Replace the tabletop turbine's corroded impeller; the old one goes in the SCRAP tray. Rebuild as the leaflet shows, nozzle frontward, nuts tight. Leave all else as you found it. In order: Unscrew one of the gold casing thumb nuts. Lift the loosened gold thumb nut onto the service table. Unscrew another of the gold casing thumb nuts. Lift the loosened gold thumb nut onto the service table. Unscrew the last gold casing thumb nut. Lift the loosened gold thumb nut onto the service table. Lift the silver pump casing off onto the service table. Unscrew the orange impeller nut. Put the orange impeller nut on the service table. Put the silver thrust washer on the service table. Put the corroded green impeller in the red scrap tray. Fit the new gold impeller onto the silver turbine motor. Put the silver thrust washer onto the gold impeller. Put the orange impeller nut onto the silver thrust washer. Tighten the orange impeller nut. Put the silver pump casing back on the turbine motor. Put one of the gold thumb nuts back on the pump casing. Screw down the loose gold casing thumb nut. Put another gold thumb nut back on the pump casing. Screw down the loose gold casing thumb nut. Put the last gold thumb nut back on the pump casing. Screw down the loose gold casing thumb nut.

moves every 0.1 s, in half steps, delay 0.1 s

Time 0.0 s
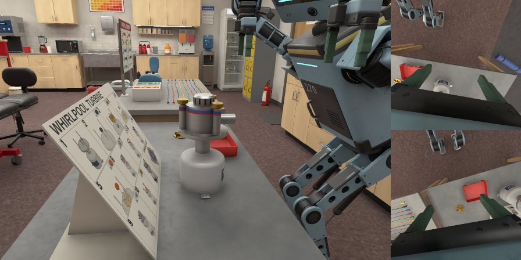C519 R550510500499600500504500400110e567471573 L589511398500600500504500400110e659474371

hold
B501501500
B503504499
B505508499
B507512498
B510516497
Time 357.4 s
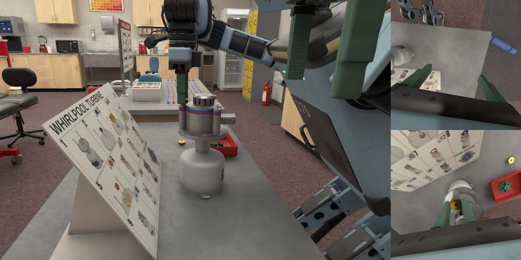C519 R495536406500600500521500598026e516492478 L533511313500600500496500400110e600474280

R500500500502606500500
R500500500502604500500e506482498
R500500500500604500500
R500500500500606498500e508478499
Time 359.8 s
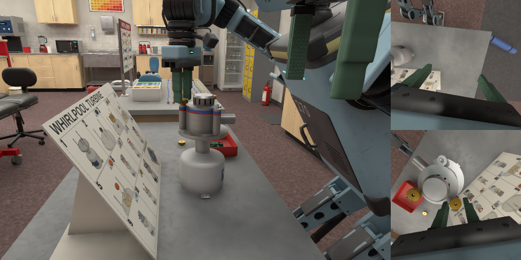C519 R495534405500600500462500407035e524473477 L533511313500600500496500400110e600474280

R500484500500390500500e490518501
R498496500500388500500e492518503
R500500500500388502500
R500500500500390502500
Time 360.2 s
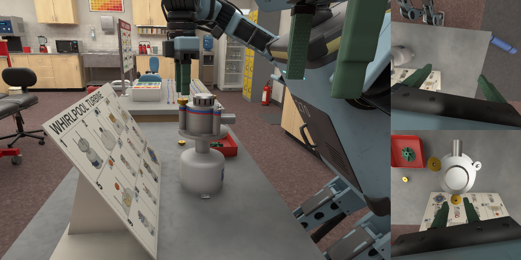C519 R495530406500600500544500410035e521478477 L533511313500600500496500400110e600474280

R500500500500392500500e490522501
R500502500500394500500e496510502
R500500500500392500500e498506500
R500500500500390500500
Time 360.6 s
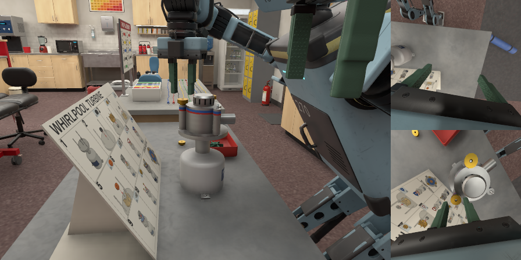C519 R495530406500600500596500471035e519482478 L533511313500600500496500400110e600474280

R500500500500390500500e492520499
R500502500500390500500
R500500500500390502500e494516500
R500500500498390502500
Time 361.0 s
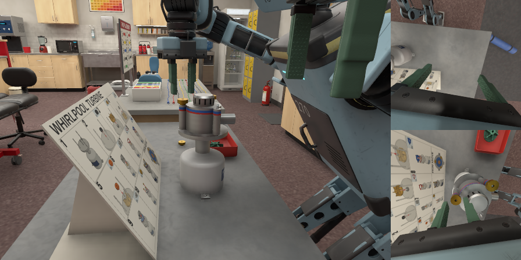C519 R495530406500600500586500551035e518486478 L533511313500600500496500400110e600474280

R500500500498388500500e494516500
R500500500500390500500
R500500500500390502500
R500502500500388500500e496514498
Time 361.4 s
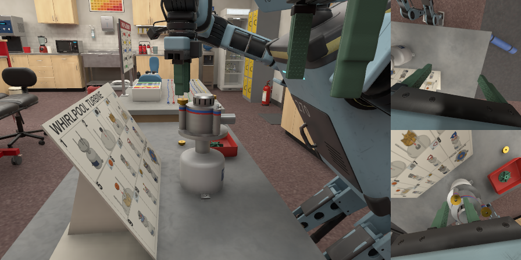C519 R495530406500600500519500598035e516490478 L533511313500600500496500400110e600474280

R500508500500388500500
R500516500500396502500
R500524500498432500500
R500526500e496512502
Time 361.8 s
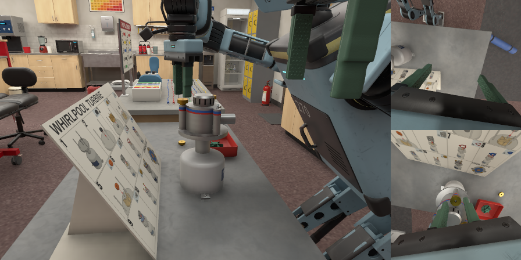C519 R495532406500600500441500581035e515495477 L533511313500600500496500400110e600474280

R500518500500496500500
hold
hold
hold
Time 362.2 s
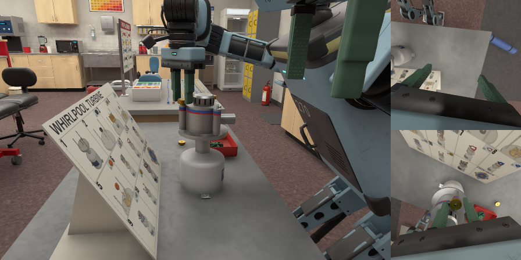C519 R495536406500600500432500573035e515496478 L533511313500600500496500400110e600474280

R500500500500544500481
R500500500500588500500
R500500500502602500500e504484500
R500500500502602500500
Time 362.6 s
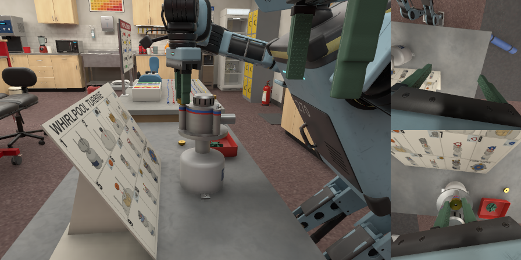C519 R495536405500600500468500595027e515496478 L533511313500600500496500400110e600474280

R500500500500602500500
R500500500500604498500e504484500
R500500500500602498500
R500500500500602500500
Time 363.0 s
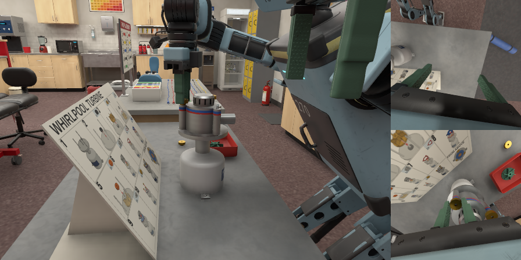C519 R495536405500600500544500590026e516493479 L533511313500600500496500400110e600474280

R500500500502602500500e506482500
R500500500502602498500
R500500500502602498500e506482496
R500500500500598498500
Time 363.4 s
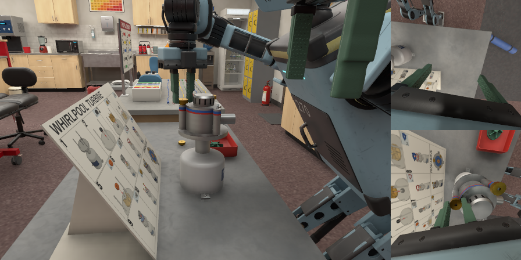C519 R495536406499600500594501534026e517489479 L533511313500600500496500400110e600474280

R500500500500562498500
hold
R500500500500504500500
hold
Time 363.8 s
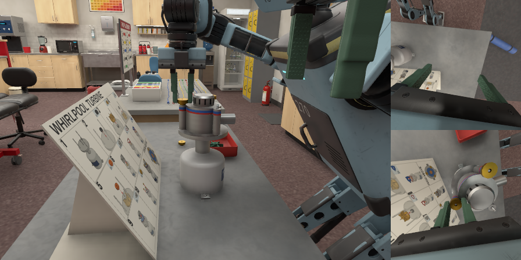C519 R495536405500600500600500498026e517487479 L533511313500600500496500400110e600474280

hold
R500500500500528500500e504488498
R500500500500556500500
R500500500500566500500
R500500500500560500500
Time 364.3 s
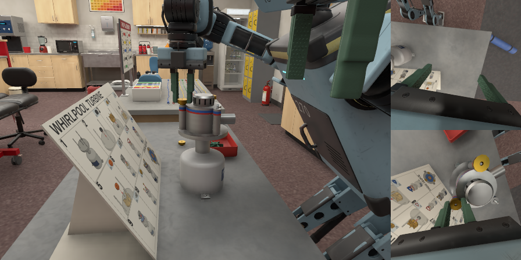C519 R495536405500600500596500471025e518486479 L533511313500600500496500400110e600474280

R500500500500538498500
R500500500500516498500
R500500500500506500500
hold
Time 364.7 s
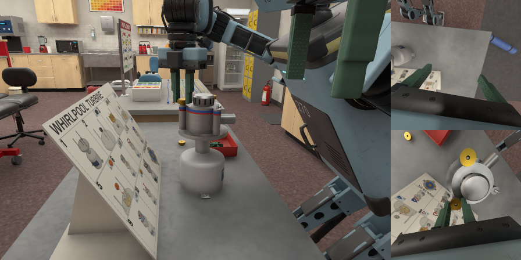C519 R495536405500600500587500451025e518485479 L533511313500600500496500400110e600474280

hold
R500500500500502500510
R500500500500502500505
hold
hold
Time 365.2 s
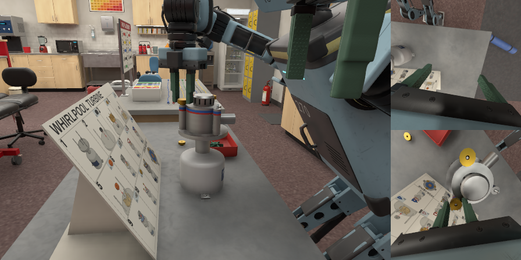C519 R495536406500600500587500451030e518485479 L533511313500600500496500400110e600474280

R500496500
R500474500e506482494
R500454506e512472501
R500454534
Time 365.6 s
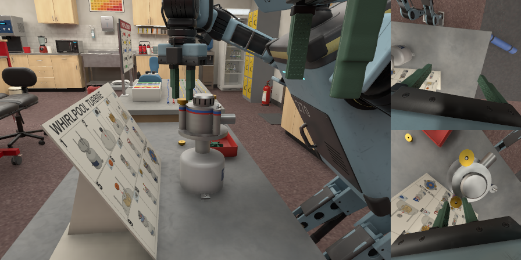C519 R495532406500600500587500450030e519483478 L533511313500600500496500400110e600474280

R496468568
R494484598
R494494616e517502605
R494500622e525504608
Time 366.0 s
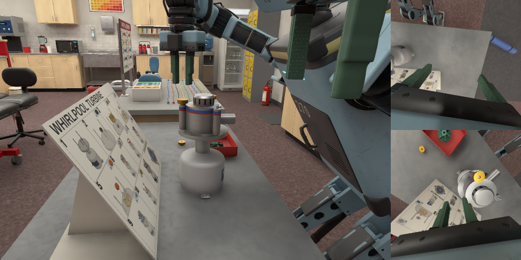C519 R494526422500600500587500450030e521481490 L533511313500600500496500400110e600474280

R494500622502502500500e531510604
R494500622e536516599
R494502624e542518595
R494514620e544524589
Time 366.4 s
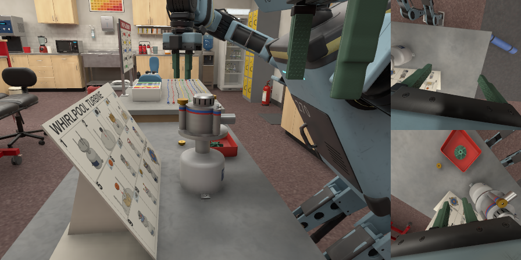C519 R493526449499600500586501449030e528483514 L533511313500600500496500400110e600474280

R494530616e545532583
R493558600e539544573
R495584578500502500500e530548556
R497606548e517554539
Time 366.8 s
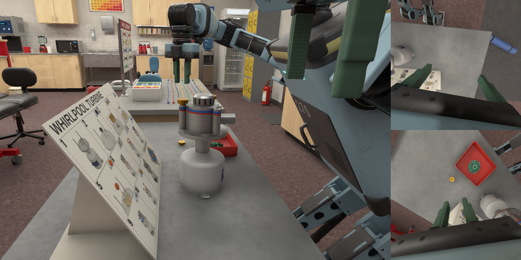C519 R492536473500600500586500449030e537490532 L533511313500600500496500400110e600474280

R499614522e505554522
R499622508e497552512
R500620502e494548506
R500610500e492544499
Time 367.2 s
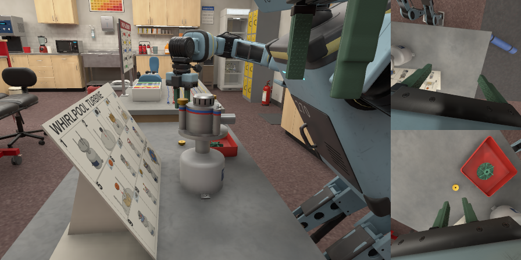C519 R492561478500600500586500449030e539502538 L533511313500600500496500400110e600474280

R500596500e490540495
R500574500e494530498
R500550500
R500526500
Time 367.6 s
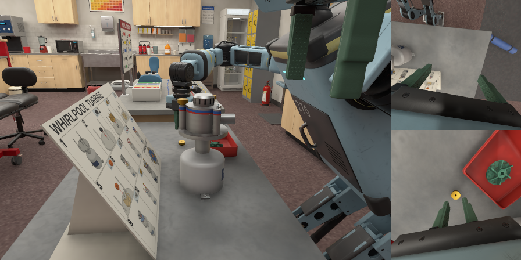C519 R492580478500600500586500449030e538510538 L533511313500600500496500400110e600474280

hold
hold
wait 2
R500522500500500500507
R500544500
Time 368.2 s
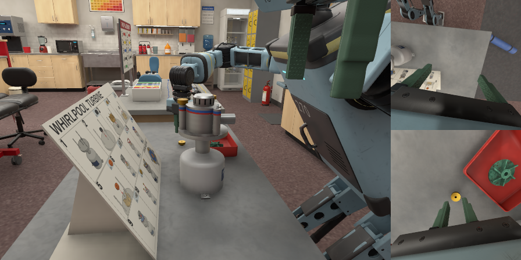C519 R492583478499600500586500449031e537512538 L533511313500600500496500400110e600474280

R500550500
R498542498
R500524498
R502508500
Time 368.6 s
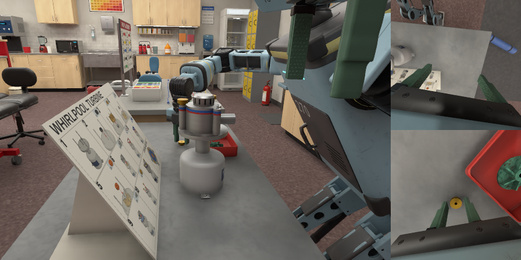C519 R492593477500600500586500449037e536516537 L533511313500600500496500400110e600474280

hold
hold
R498500500500500500479
hold
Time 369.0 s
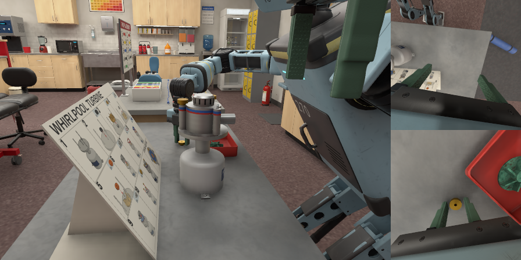C519 R492593477500600500586500449037e536517537 L533511313500600500496500400110e600474280

hold
hold
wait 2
R500472500500496500500
R500442500500486500500
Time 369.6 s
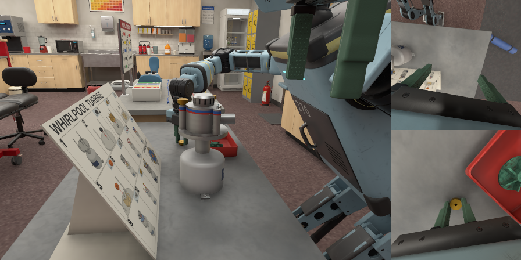C519 R492593477500600500586500449026e536517536 L533511313500600500496500400110e600474280

R502412500500458500500e509456509
R502392500500432500500e510446507
R500380500500418500500e510446503
R500376500500414498500e508454501
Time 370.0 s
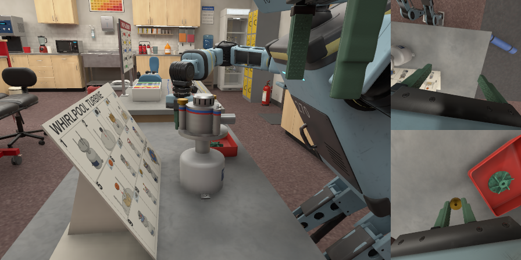C519 R492575477499600500597501476026e538509538 L533511313500600500496500400110e600475281

R498376500500414500500e504454494
R500382496500412500500e503452490
R505382486500406500500
R510386471500400500500
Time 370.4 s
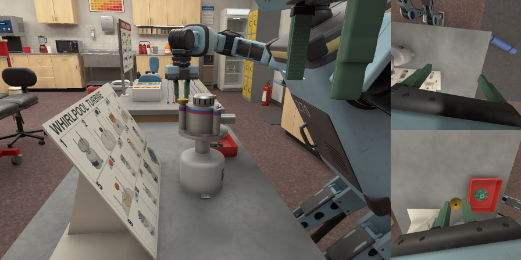C519 R492548477500600499591500541026e540498537 L533511313500600500496500400110e600474280

R518406447500396500500e478462463
R523428425500394502500e471466452
R530454404500396502500e462476441
R535478392500402500500e455484429
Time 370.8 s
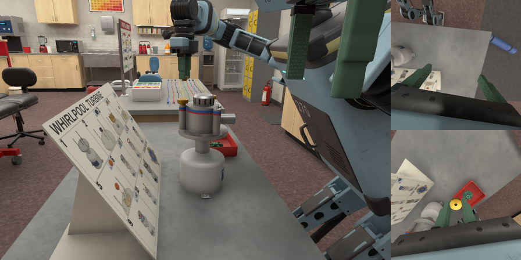C519 R495527466500600500536500593026e535490530 L533511313500600500496500400110e600474280

R538492384500408500500e453490421
R538500382500412500500e455492415
R538502382498414500500e458498409
R538502384498416500500e462502403
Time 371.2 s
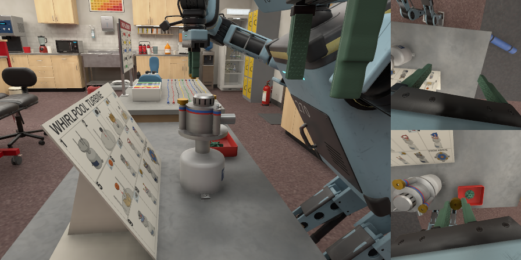C519 R503524441500600501465499594026e525487512 L533511313500600500496500400110e600474280

R538502382498414500500e469502398
R538500382498414500500e475504392
R536502386498416500500e483504391
R533504396498424500500e493504399
